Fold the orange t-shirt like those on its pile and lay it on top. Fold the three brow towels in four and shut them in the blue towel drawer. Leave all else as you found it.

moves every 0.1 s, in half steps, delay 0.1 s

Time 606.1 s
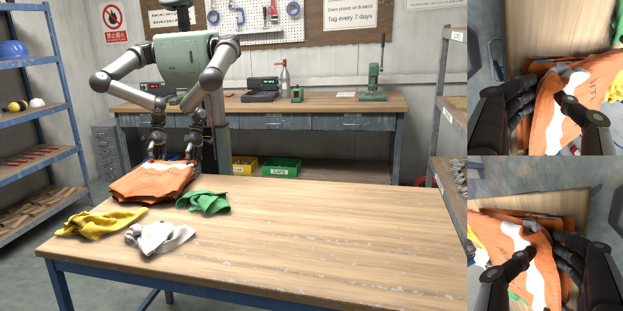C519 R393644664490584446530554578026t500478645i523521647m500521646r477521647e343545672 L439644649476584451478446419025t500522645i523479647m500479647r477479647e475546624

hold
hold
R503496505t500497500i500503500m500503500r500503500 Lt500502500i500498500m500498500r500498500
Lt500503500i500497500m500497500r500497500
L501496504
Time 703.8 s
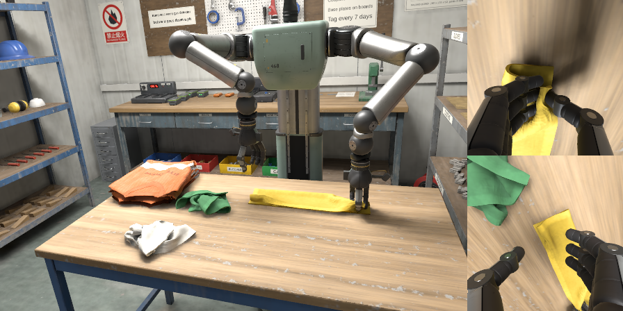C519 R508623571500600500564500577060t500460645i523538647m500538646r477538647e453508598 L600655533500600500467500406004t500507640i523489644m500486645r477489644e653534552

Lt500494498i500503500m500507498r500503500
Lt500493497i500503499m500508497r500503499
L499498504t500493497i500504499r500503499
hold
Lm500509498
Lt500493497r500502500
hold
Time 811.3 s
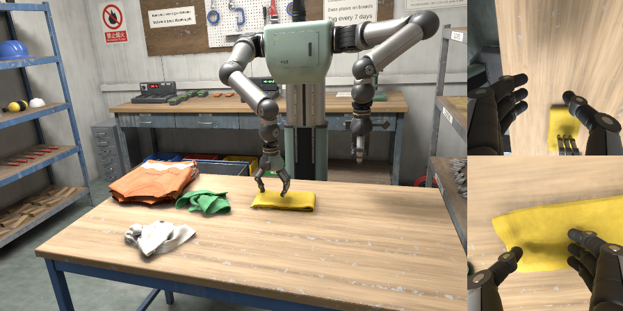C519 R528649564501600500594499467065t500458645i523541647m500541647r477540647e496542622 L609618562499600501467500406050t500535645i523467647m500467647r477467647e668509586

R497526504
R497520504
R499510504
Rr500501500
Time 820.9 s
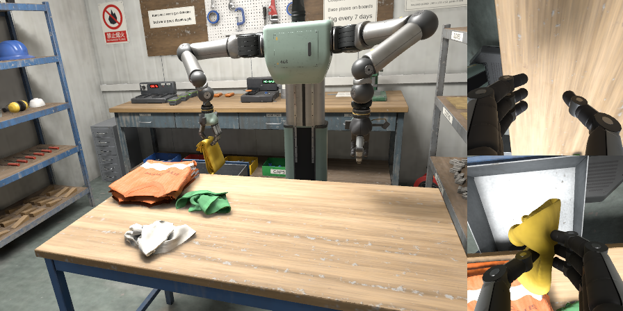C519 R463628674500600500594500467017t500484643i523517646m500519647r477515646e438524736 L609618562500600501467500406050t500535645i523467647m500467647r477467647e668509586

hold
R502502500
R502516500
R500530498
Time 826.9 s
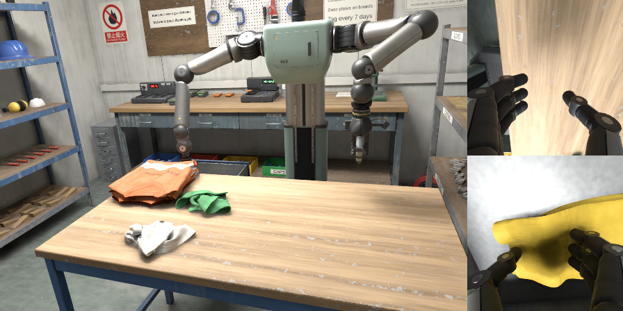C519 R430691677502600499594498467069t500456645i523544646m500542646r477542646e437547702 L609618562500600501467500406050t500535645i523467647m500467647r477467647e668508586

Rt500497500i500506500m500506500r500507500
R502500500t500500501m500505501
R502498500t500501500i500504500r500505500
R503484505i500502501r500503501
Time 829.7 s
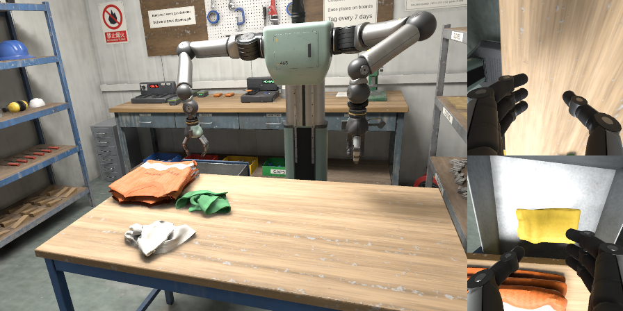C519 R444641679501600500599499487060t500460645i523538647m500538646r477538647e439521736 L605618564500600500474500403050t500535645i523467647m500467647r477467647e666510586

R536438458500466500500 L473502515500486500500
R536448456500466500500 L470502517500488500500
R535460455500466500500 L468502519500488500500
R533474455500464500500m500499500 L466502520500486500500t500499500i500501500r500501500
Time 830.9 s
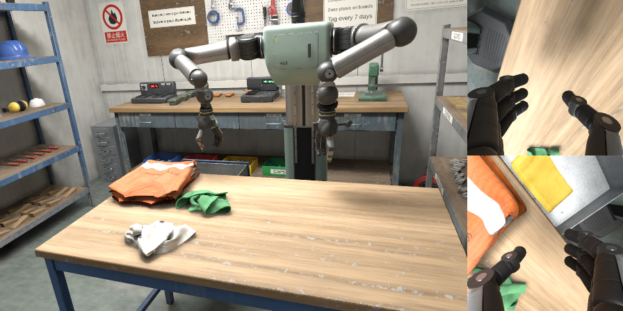C519 R465624644500600500577500563055t500463645i523536647m500536647r477536647e432528706 L581620576500600500504500400049t500534645i523468647m500467647r477468647e647513579

R540492426500464500500r500499500e507496406 L457502525500486502500
R538492426500464500500e511480404 L459502525500486502500
R536492423500464500500i500499500m500499500e517474404 L459502525502488500500
R536492423500464500500r500499500e523472407 L457502525502488500500i500501500m500501500r500501500
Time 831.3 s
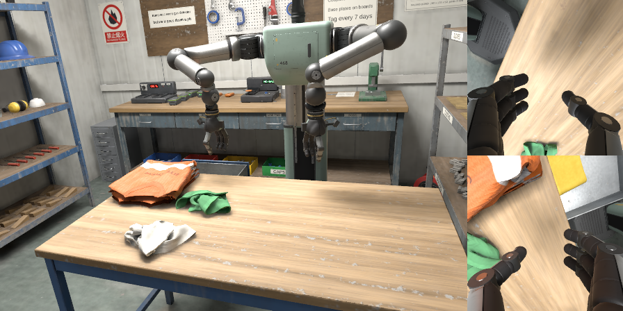C519 R473623627500600501557499582054t500464645i523535647m500535647r477535647e434527686 L571621581500600500514500401049t500534645i523468647m500468647r477468647e638514578

R534492425498464500500t500501500i500499500r500499500e529476410 L459502523500486500500
R534492425498464502500t500503500i500498500m500498500r500498500e531484416 L459502523500486500500
R534494427500464500500t500501500 L461502525500488502500
R533494429500464500500t500503500 L463500524500488502500
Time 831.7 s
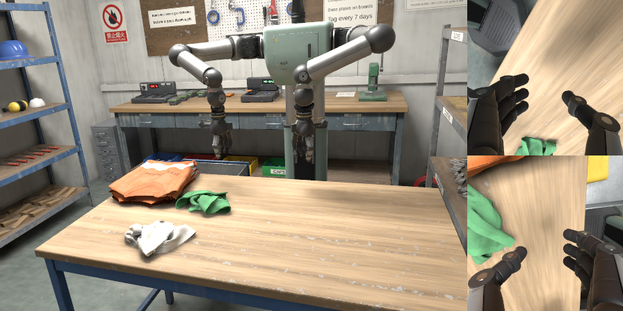C519 R480622610500600500533500594052t500465645i523534647m500534647r477534647e440522667 L562622585500600501524501403048t500534645i523468647m500468647r477468647e628517577

R533494429498464500500t500501500 L464500522500488500500
R532494435498464500500m500499500 L466502520500486500500t500499500
R528494438500464500500 L466502520500486500500
R527496440500464502500i500499500m500499500r500499500 L468500519500488500500
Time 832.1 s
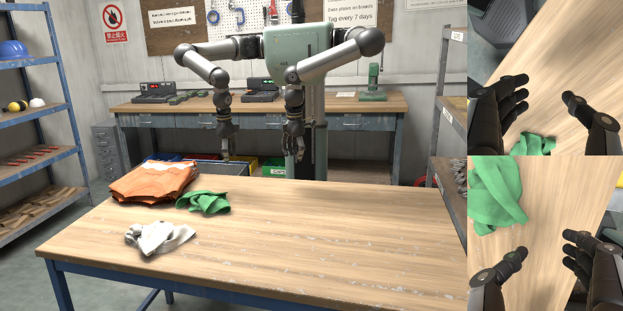C519 R486621595500600500506500600050t500466645i523533647m500533647r477533647e448521653 L554622590500600500533500406048t500534645i523468647m500468647r477468647e620519578

R526496444498464502500t500501500i500498500m500499500r500498500 L472500517500488500500
R523496449498464500500t500504500m500498500 L474500518500488500500t500499500i500501500m500501500r500501500
R521494453500464500500t500501500 L477500516500486502500e475502504
R520494459500464500500t500503500i500498500r500498500 L479500514500486502500
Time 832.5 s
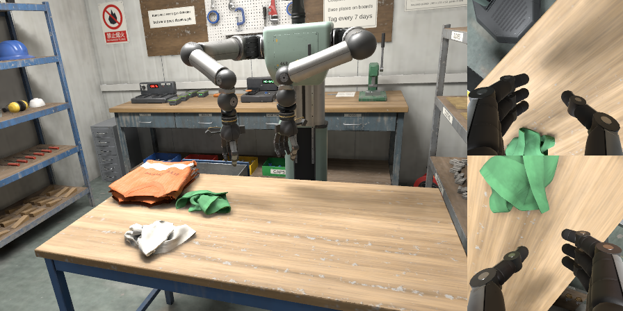C519 R491621583500600500478500598047t500467645i523532647m500532647r477532647e457520643 L547622593500600500542500409047t500533645i523469647m500469647r477469647e613521579

R519496465498464500500t500501500i500499500r500499500 L484500511500488500500
R515498472498464502500 L486502512500488500500
R512496480500468502500 L488500508500488500500
R506496489500480500500 L495498505
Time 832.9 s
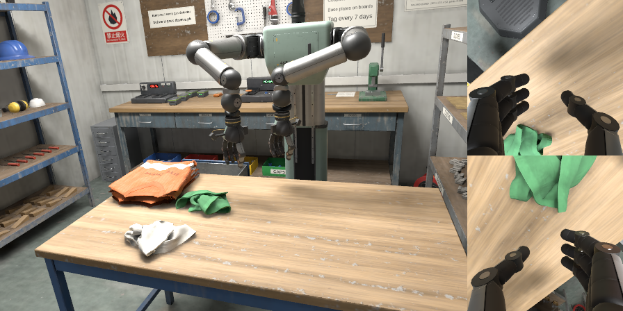C519 R495620575500600500453500588045t500468645i523531647m500531647r477531647e464519636 L543623595500600500551500414046t500533645i523469647m500469647r477469647e608521580

R502498498 L500498502500498500500
L502498502
hold
hold
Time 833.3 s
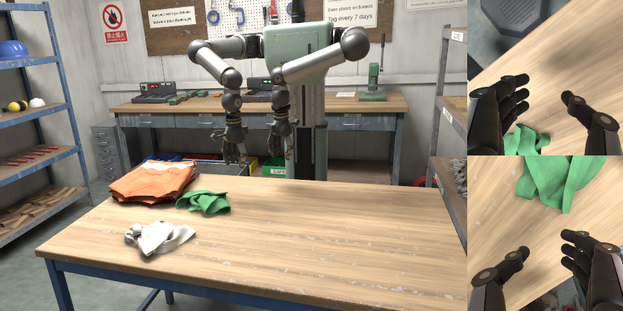C519 R495620574500600500448500585045t500468645i523531647m500531647r477531647e465518635 L542623595500600500552500415046t500533645i523469647m500469647r477469647e607522580

hold
B502499498
B510496494
B520491487
B530486480
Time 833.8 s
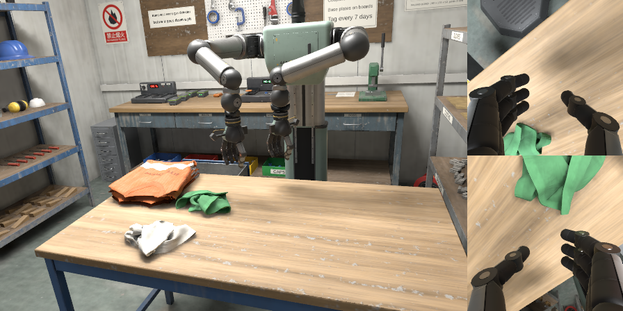C519 R494620574500600500448500586045t500468645i523531647m500531647r477531647e464518634 L541623595500600500552500414046t500533645i523469647m500469647r477469647e605522579

B538482475
B543480473
B544479471
B542480472
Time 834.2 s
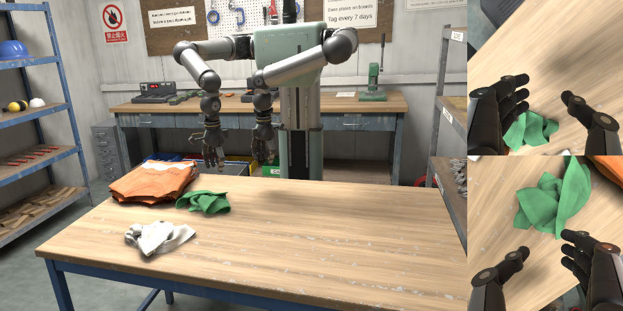C519 R472620568500600500455500589045t500468645i523531647m500531647r477531647e448518630 L521623585500600501546501411046t500533645i523469647m500469647r477469647e585522565

B538482475
B531486479
B523489484
B513494491
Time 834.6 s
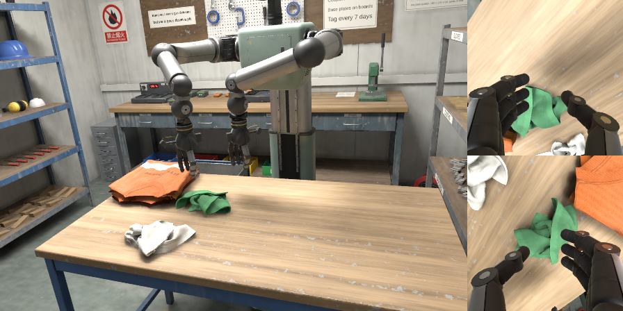C519 R449620564500600500462500592045t500468645i523531647m500531647r477531647e429518629 L499623577500600501539500408046t500533645i523469647m500469647r477469647e561522552

hold
hold
hold
hold
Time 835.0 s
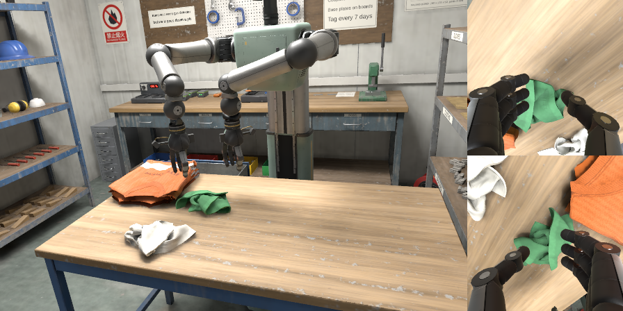C519 R445620563500600500463500593045t500468645i523531647m500531647r477531647e425518628 L495623576500600500537500407046t500533645i523469647m500469647r477469647e557522550

hold
hold
hold
hold
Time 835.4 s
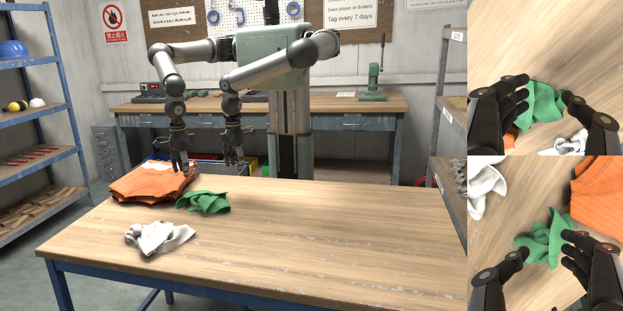C519 R444620563500600500463500593045t500468645i523531647m500531647r477531647e426518628 L495623576500600500537500407046t500533645i523469647m500469647r477469647e557522550

hold
L495508505
L487518506
L478528508500502500500
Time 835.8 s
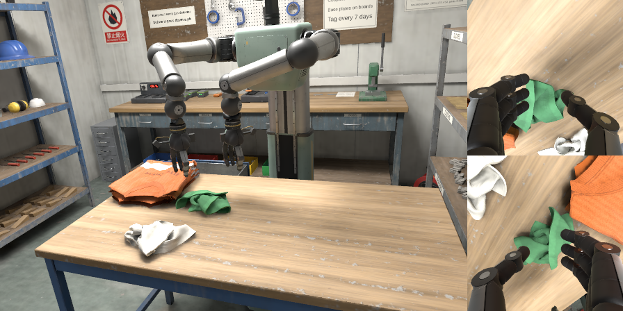C519 R445620563500600500463500593045t500468645i523531647m500531647r477531647e426518628 L494624576500600500537500407046t500533645i523469647m500469647r477469647e556522551

L474532511
L471536513
L471538513500502500500
L469540513
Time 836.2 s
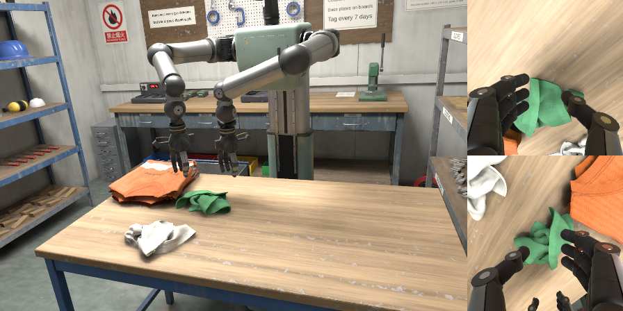C519 R445620563500600500463500593045t500468645i523531647m500531647r477531647e426518628 L489631578500600501536501407046t500533645i523469647m500469647r477469647e550527554

L469540513500502502500
L471536513
L476530510
L480524509498502502500
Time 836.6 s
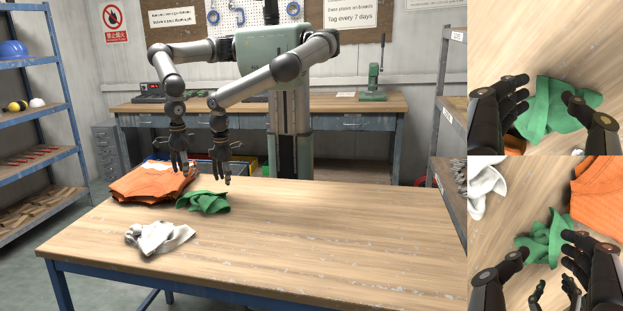C519 R445620563500600500463500593045t500468645i523531647m500531647r477531647e426518628 L482640581500600501535501406046t500533645i523469647m500469647r477469647e543533559

L486518508
L495508505
L502502502500500500500
hold
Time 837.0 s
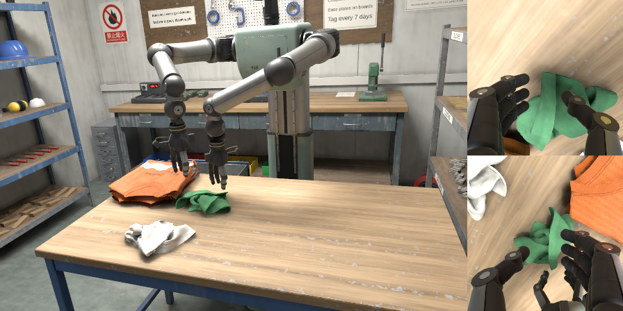C519 R444620563500600500463500593045t500468645i523531647m500531647r477531647e426518628 L478644582500600500534500406046t500533645i523469647m500469647r477469647e539536563

hold
L504506501
L506516499
L506522499
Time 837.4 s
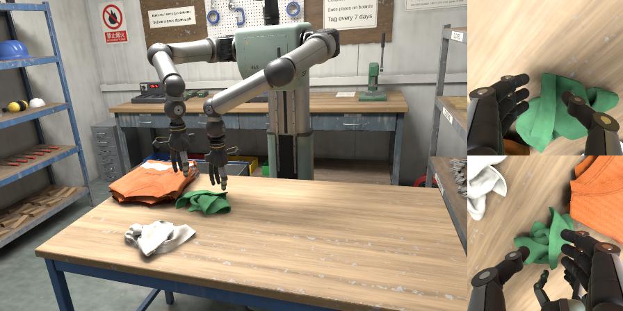C519 R445620563500600500463500593045t500468645i523531647m500531647r477531647e426518628 L478645582500600500534500406046t500533645i523469647m500469647r477469647e539537563

L506526499
L506528499
L506526499
L504522499
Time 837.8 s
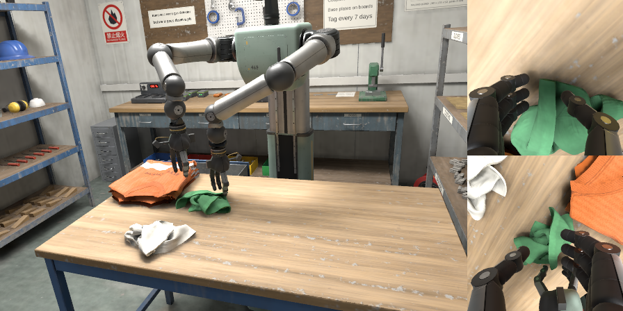C519 R445620563500600500463500593045t500468645i523531647m500531647r477531647e426518628 L479651581500600500534500406046t500533645i523469647m500469647r477469647e539540564

L504516499
hold
L504500501
Lt500498500i500502500m500502500r500502500
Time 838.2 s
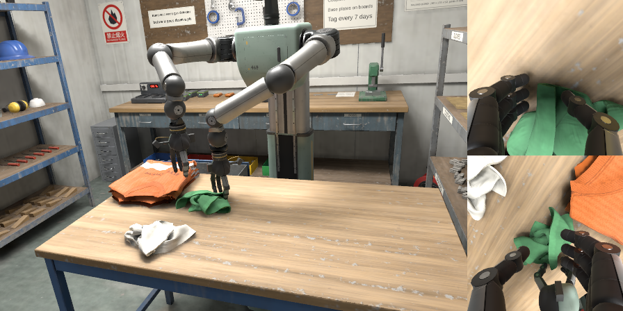C519 R445620563500600500463500593045t500468645i523531647m500531647r477531647e426518628 L479654581500600500534500406046t500533645i523469647m500469647r477469647e539543565

Li500501500m500501500r500501500
Lt500493498i500504499m500504499r500504499
Lt500498500i500502500m500502500r500502500
Lt500495499i500503500m500503500r500503500
L502498502t500500501i500500501m500501500r500501500
Lt500498500i500503500m500503500r500503500
Lt500495499
Lt500499500i500502500m500501500r500501500
Lt500498500i500502500m500501500r500501500
Lt500494499i500504499m500504499r500504499
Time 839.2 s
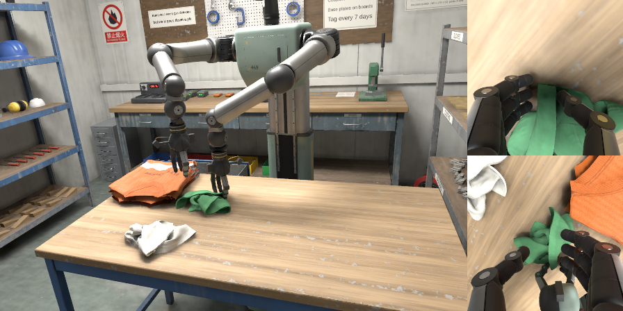C519 R445620563500600500463500593045t500468645i523531647m500531647r477531647e426518628 L479654581500600500534500406034t500526644i523475647m500474646r477474646e539543565

Lt500498501i500503500m500503500r500503500
Lt500498500m500501500r500501500
Lt500493498i500504499m500504499r500504499
Lt500499500i500502500m500502500r500502500
Li500501500m500500501r500500501
L502498502t500497500i500502500m500501500r500501500
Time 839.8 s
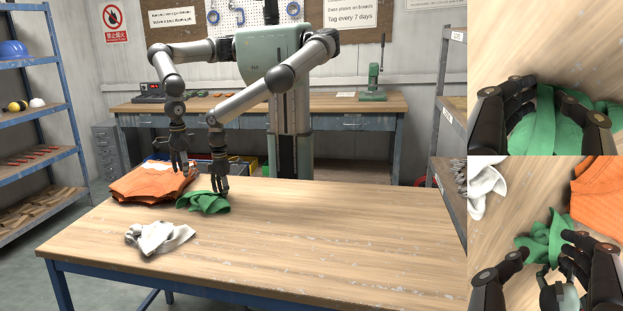C519 R445620563500600500463500593045t500468645i523531647m500531647r477531647e426518628 L479654581500600500534500406025t500521644i523479646m500478646r477478646e539543565

Lt500501501i500500501m500500501r500500501
Lm500501500r500501500
Lt500495498i500503499m500504499r500504499
Lt500500501i500502500m500501500r500501500
Lt500498500i500504500m500504500r500504500
Lt500497500i500502500m500501500r500501500
Lt500490496i500506498m500505498r500505498
Lt500485494i500508497m500508497r500508497
L504498503
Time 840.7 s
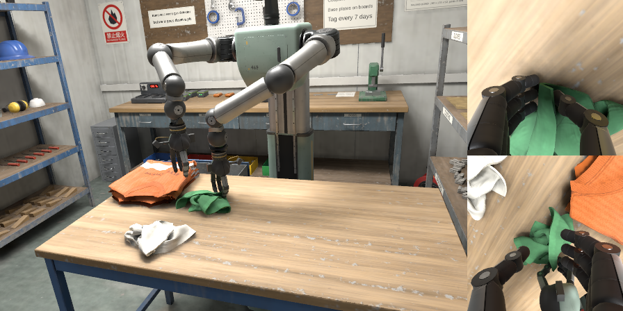C519 R445620563500600500463500593045t500468645i523531647m500531647r477531647e426518628 L479654581500600500534500406016t500516644i523483646m500482646r477482646e539543565

Lt500491497i500505499m500505499
Li500503500m500504500r500504500
Lt500495499i500503500
L502500502m500505499r500503500
Lt500494498i500503500m500506499r500503500
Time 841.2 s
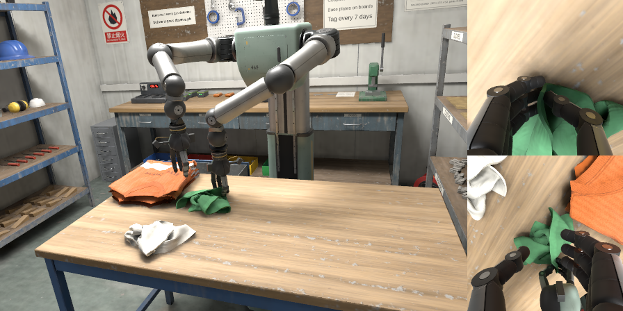C519 R445620563500600500463500593045t500468645i523531647m500531647r477531647e426518628 L479654582500600500534500406002t500506641i523491644m500487645r477490644e539543565

Lm500507499
Lt500493498i500503500r500502500
Lt500493497m500508498r500502500
Lt500492497r500503500
Li500502499m500509497
Lt500492496r500503499
Lt500491496i500502499m500510497
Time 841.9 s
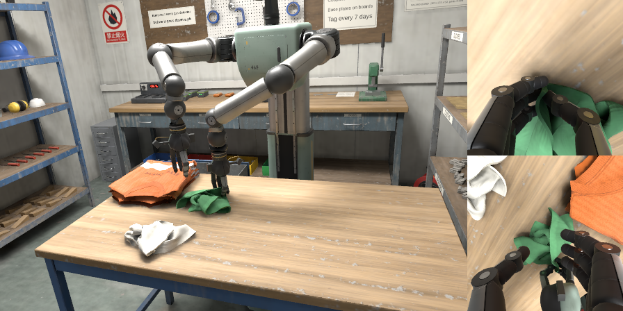C519 R445620563500600500463500593045t500468645i523531647m500531647r477531647e426518628 L479654582500600500534500406001t500505642i523496643m500487646r477495644e539543565

Li500502500
hold
L508494501m500511497
L516488503r500502500
L524484504i500501500e511484486
L530480505t500491495
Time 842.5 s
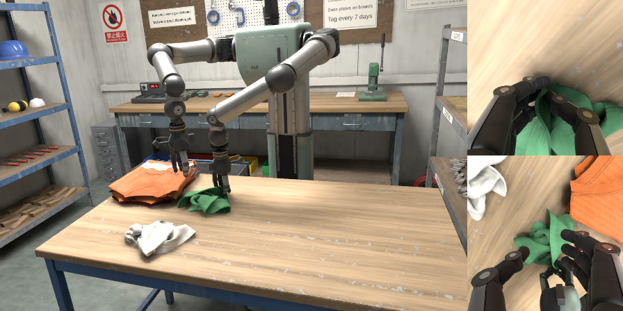C519 R444620563500600500463500593045t500468645i523531647m500531647r477531647e426518628 L481653582500600500534500406001t500505642i523498644m500487647r477495644e540542564

L533478506t500490495m500511496r500502499
L536476504i500501500m500512496
L536476504r500502499
L535476506
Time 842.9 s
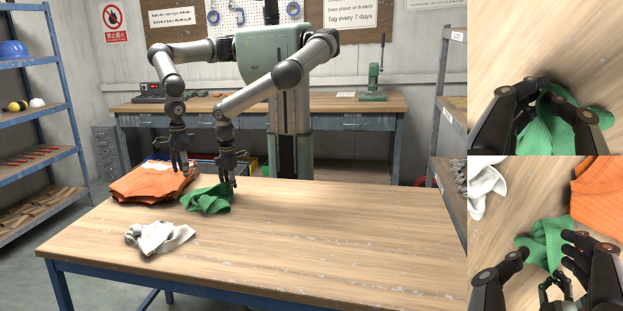C519 R445620563500600500463500593045t500468645i523531647m500531647r477531647e426518628 L488648583500600500534500406001t500505642i523498644m500487647r477496644e545539559

L533478506
L532480504
L526482505
L520486504
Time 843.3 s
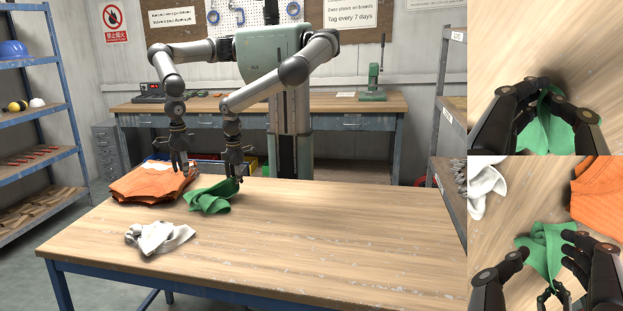C519 R445620563500600500463500593045t500468645i523531647m500531647r477531647e426518628 L494644584500600500534500406001t500505642i523499644m500487647r477496644e550536555

L514490502
hold
hold
hold
hold
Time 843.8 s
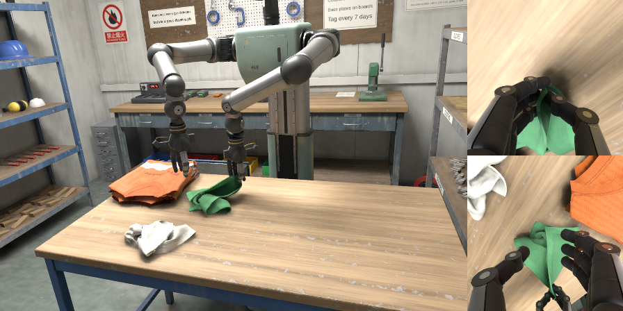C519 R445620563500600500463500593045t500468645i523531647m500531647r477531647e426518628 L496643584500600500534500406001t500505642i523499644m500487647r477496644e552535554

R504506503504514499500i500499500m500499500r500499500
R504514503508526499500
R504522501510530500500e526512470
R502524500512532500500e532512467
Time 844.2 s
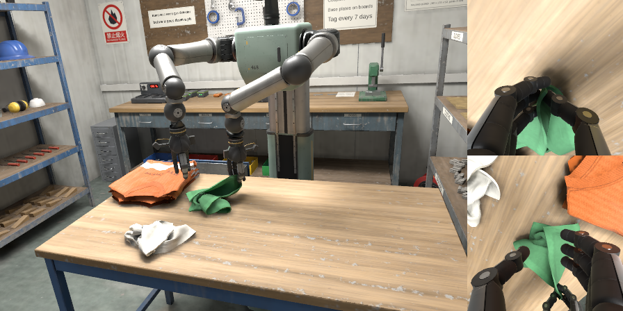C519 R445622563501600504475496597045t500468645i523530647m500531647r477530647e427520626 L496643585500600500534500406001t500505642i523499644m500487647r477496644e552535554

R504528501513532498500m500499500e534520470
R504530503511532498500r500499500
R503534505510532500500t500501500i500499500
R504536503510532500500m500499500
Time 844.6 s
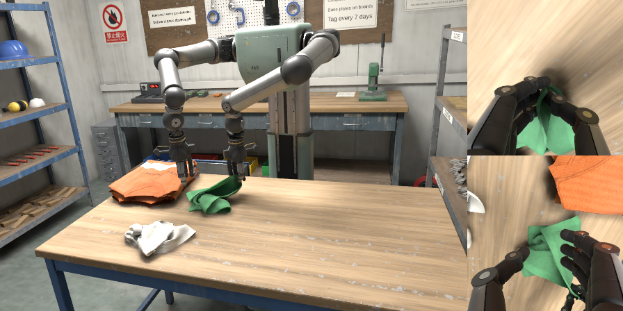C519 R445629563504599512499488599044t500468645i523530647m500530647r477530647e433524621 L496643584500600500534500406001t500505642i523499644m500487647r477496644e552535554

R504536503510532500500
R502536502510532500500t500501500i500499500m500499500r500499500
R502534502510530500500
R504530503511530498500
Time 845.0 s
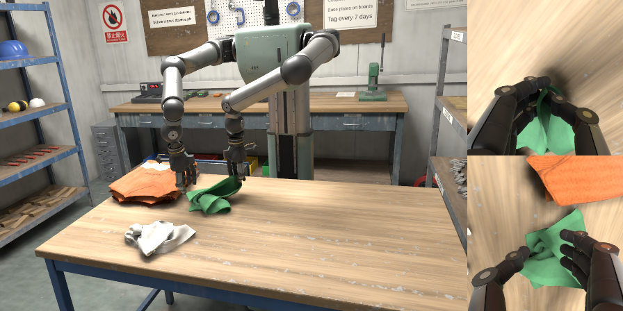C519 R445638564508598519523480595043t500469645i523529647m500529647r477529647e439532617 L496643584500600500534500406001t500505642i523499644m500487647r477496644e552535554

R503528505511532498500
R503526507510532500500e556532474
R503520505510532500500t500501500i500499500m500499500r500499500e562528475
R502510502508528499500e561530477
